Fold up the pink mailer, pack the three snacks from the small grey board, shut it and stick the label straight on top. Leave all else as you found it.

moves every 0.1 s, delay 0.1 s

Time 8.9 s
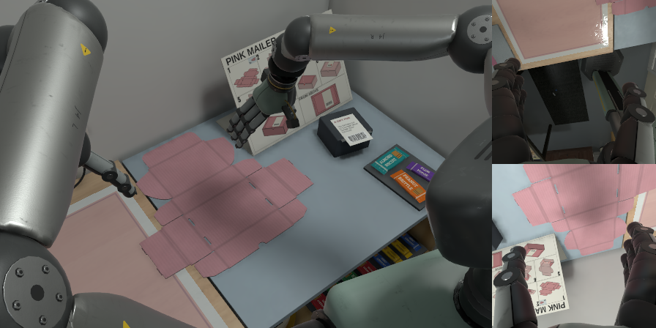C548 R515699458480597514411488455126t500425645i523574647m500574647r477574647e594607409 L444637358500600499594500534126t500576645i523426647m500426647r477426647e465570285

R490542519505496506500e497539513
R490543519505497506500
R490544520505497506500
R490543520505496506500e492544505
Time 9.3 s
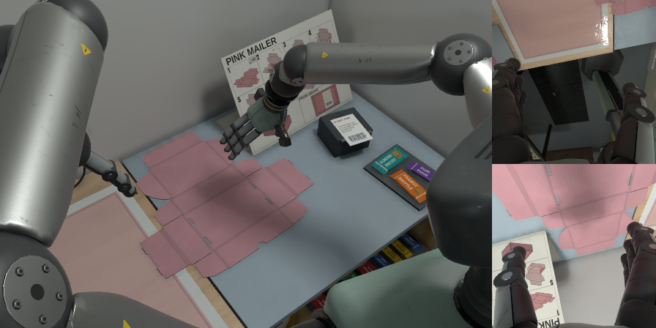C548 R510718467471594519415484450126t500425645i523574647m500574647r477574647e592623414 L444637358500600499594500534126t500576645i523426647m500426647r477426647e465570285

R491544520505496506500e492547503
R491544520505497506500
R490543520505497507500
R491541518505497506500
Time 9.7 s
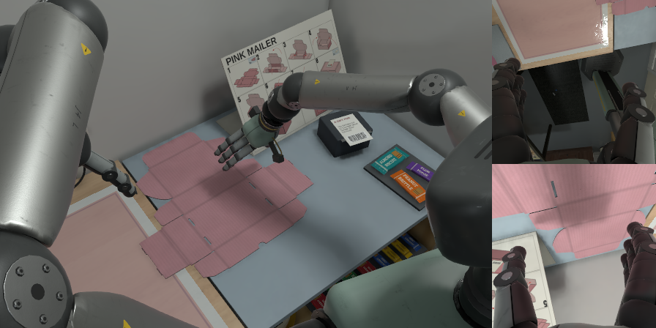C548 R506738477463590523419481444126t500425645i523574647m500574647r477574647e588642415 L444637358500600499594500534126t500576645i523426647m500426647r477426647e465570285

R496525511504498504500
hold
R502498500
R502498499
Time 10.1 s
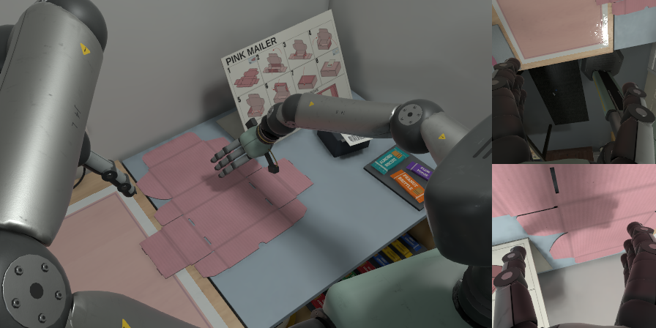C548 R503749482457586526422479441126t500425645i523574647m500574647r477574647e584654413 L444637358500600499594500534126t500576645i523426647m500426647r477426647e465570285

hold
hold
L500500499500499500500
L498500499501497500500
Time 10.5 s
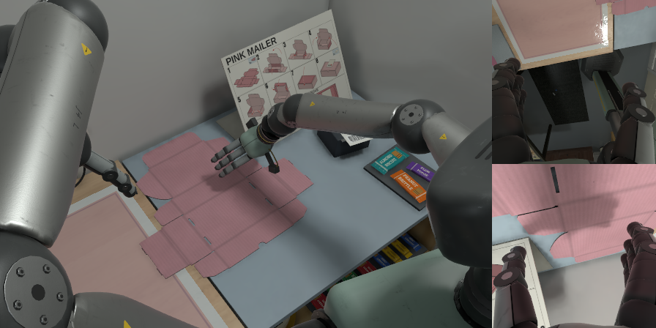C548 R503749482457586526422479441126t500425645i523574647m500574647r477574647e584654413 L444637358500600499594500534126t500576645i523426647m500426647r477426647e465570285

L495501498502495499500
L491502497504493499500
L486503496505490499500e492507491
L483505496505487498500e492508490
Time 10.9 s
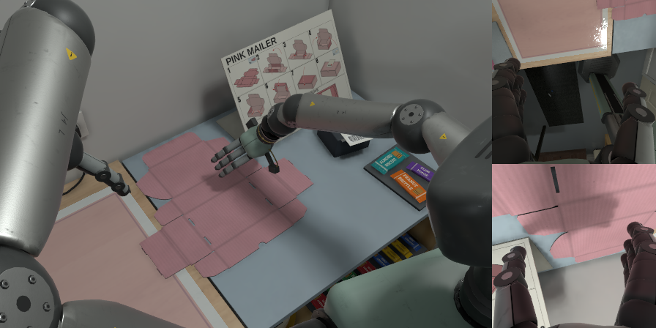C548 R503749482457586526422479441126t500425645i523574647m500574647r477574647e584654413 L442638358501600502592498540126t500576645i523426647m500426647r477426647e462572283

L481507496506484497500e488511489
L478509496507481496500e484515486
L475512495508479495500e482519484
L473515496509477494500e481522483
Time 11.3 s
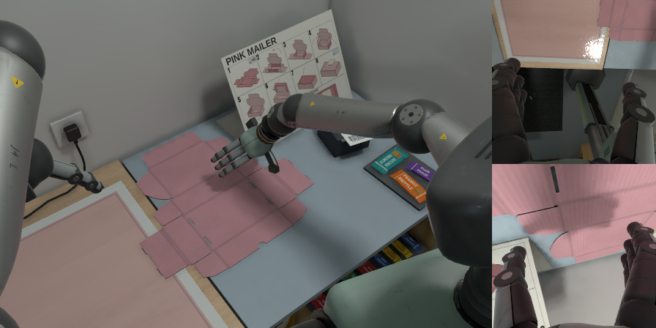C548 R503749482457586526422479441126t500425645i523574647m500574647r477574647e584654413 L432641356505599512579489560126t500576645i523426647m500426647r477426647e457577276

L472519497509476492500e480525483
L472523499509474491500e479528484
L473528501509472489500e478532485
L475531504509471488500e478536486
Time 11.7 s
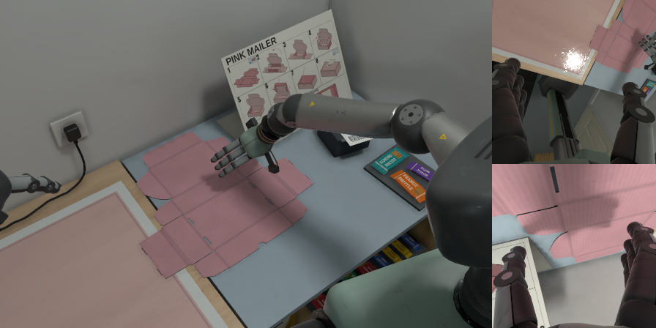C548 R503749482457586526422479441126t500425645i523574647m500574647r477574647e584654413 L420650356509596527550472582126t500576645i523426647m500426647r477426647e449588268

L476536508508470486500e477540489
L479539512508470484500e478542493
L483542516508470481500e478544496
L488545521507469479500e479546500
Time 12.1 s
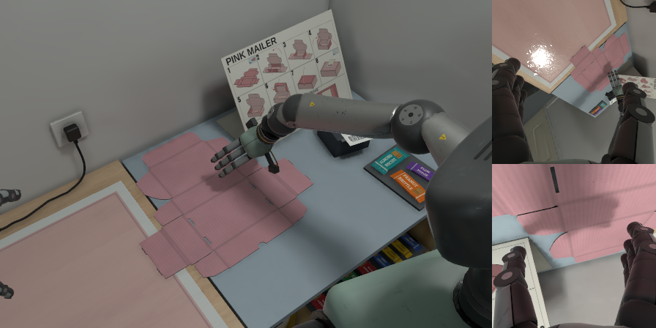C548 R503749482457586526422479441126t500425645i523574647m500574647r477574647e584654413 L409666360514589544502456590126t500576645i523426647m500426647r477426647e439605263

L493549525505469478500
L498554529502469477500
L503557532499469476500e481552517
L509562533497469475500e484552522
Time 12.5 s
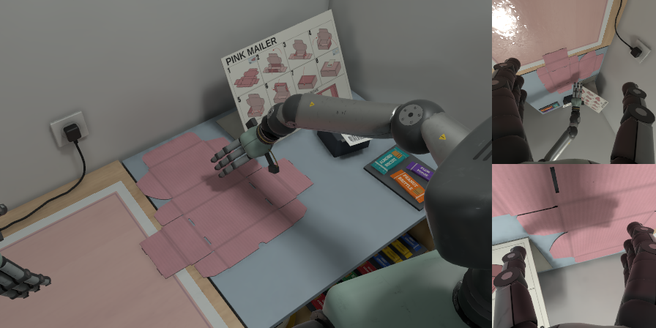C548 R503749482457586526422479441126t500425645i523574647m500574647r477574647e584654413 L405687371519580557448459575126t500576645i523426647m500426647r477426647e431625264

L517563536494471475500
L524564538491472475500
L531560541490474478500e492542541
L537555544489475481500e495535546
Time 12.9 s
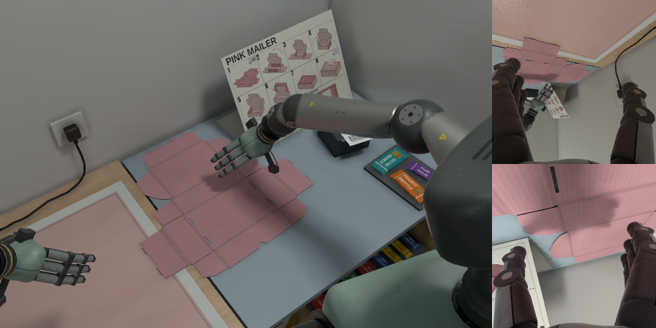C548 R503749482457586526422479441126t500425645i523574647m500574647r477574647e585654413 L411715387523578559411493544126t500576645i523426647m500426647r477426647e425647276

L540545545489477484500e498528549
L544542543489479486500e501524551
L543535542489480489500e504518553
L542529540490481492500e507514552
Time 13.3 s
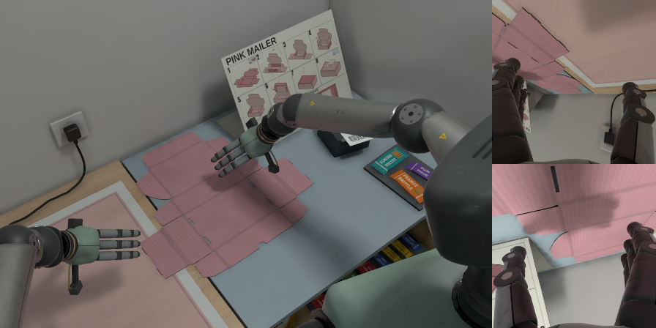C548 R503749482457586526422479441126t500425645i523574647m500574647r477574647e585654413 L428738407524581553403522510126t500576645i523426647m500426647r477426647e424659297

L539523537491482495500e509508552
L536519535492483497500e511501551
L532513533494484499500e513498549
L528508530495485501500e515496545
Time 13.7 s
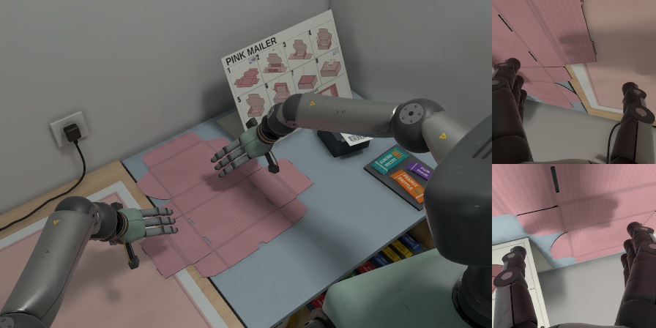C548 R503749482457586526422479441126t500425645i523574647m500574647r477574647e585654413 L445750424518586547407530480126t500576645i523426647m500426647r477426647e428663318

L523505527497486502500e516495543
L519501525498486504500e516491539
L515498523500487504500e516490535
L512496521501489504500e516490531
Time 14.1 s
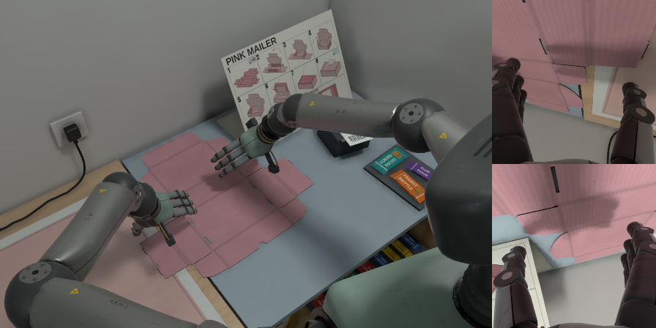C548 R503749482457586526422479441126t500425645i523574647m500574647r477574647e585654413 L454753436505589545413526458126t500576645i523426647m500426647r477426647e434660336

L509495517501491504500e515489527
L507493516502492504500e514491523
L505493514503493504500e513492520
L504494511502494503500e512494517
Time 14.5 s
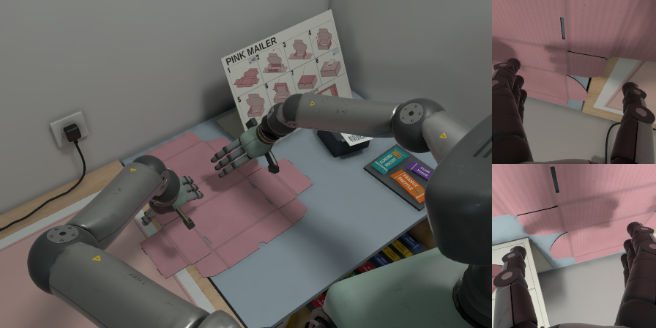C548 R503749482457586526422479441126t500425645i523574647m500574647r477574647e585654413 L458751445493588546419522446126t500576645i523426647m500426647r477426647e440655347

L503494508502496503500e508496511
L502495505502497502500e506498508
hold
L502498500
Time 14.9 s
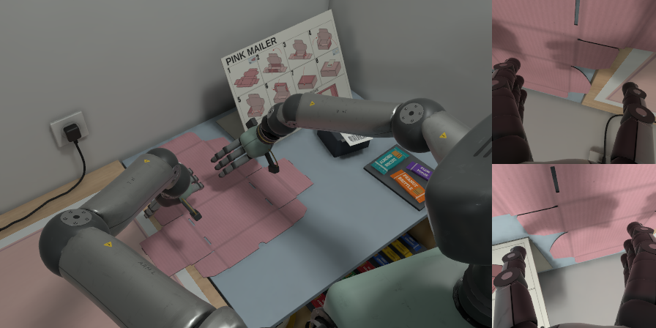C548 R503749482457586526422479441126t500425645i523574647m500574647r477574647e585654413 L458749449487586549422521441126t500576645i523426647m500426647r477426647e443652351

hold
hold
L501499499
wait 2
L502498498
hold
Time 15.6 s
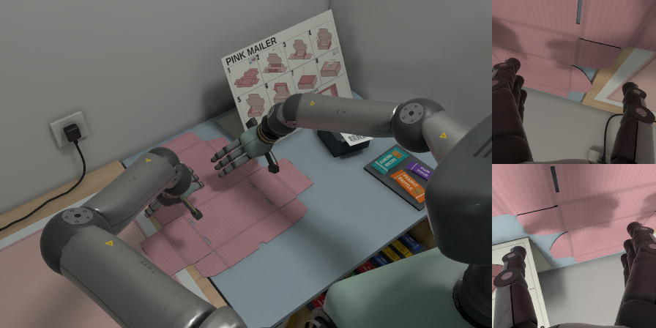C548 R503749482457586526422479441126t500425645i523574647m500574647r477574647e585654413 L459749449486586549422521441126t500576645i523426647m500426647r477426647e443652351

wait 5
L501498499
hold
R503498498
L501498499
R503498498
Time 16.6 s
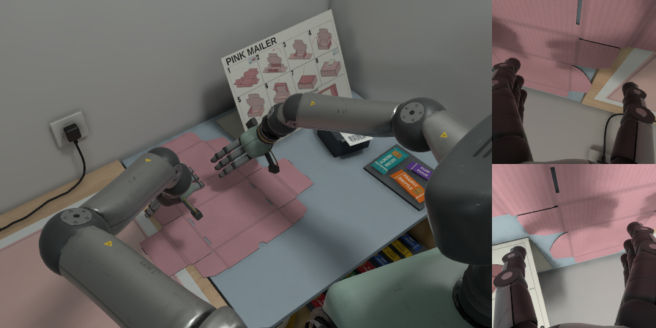C548 R503749482457586526422479441126t500425645i523574647m500574647r477574647e585654413 L459749449486586549422521441126t500576645i523426647m500426647r477426647e443652351

hold
hold
R505509499 L505509499
R509519500 L508519499
